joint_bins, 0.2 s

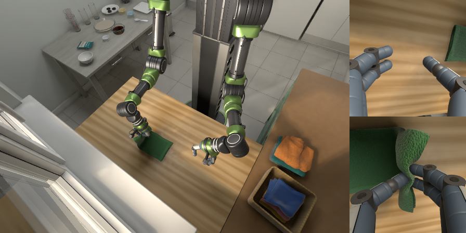R joints -13 19 80 30 -93 101, 575 -70 894, 3 -16 -99, 8 -98 16, 1, tips 0 -7 142, 12 10 145, -12 11 145. L joints 26 10 99 58 -109 86, 535 295 967, 22 -22 -95, 8 -97 24, 44, tips 0 31 145, 12 -30 146, -12 -30 147. Torso joints 707. Base. Camera 820 407 1833, -40 -35 -85, -57 82 -7

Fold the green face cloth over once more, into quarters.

119 130 127 121 130 136 0 128 128 128 128 128 128 128 128 128 128 128 128 128 128 128 88 128 128 128 128 128 128 128 128 128 128 128 128 128
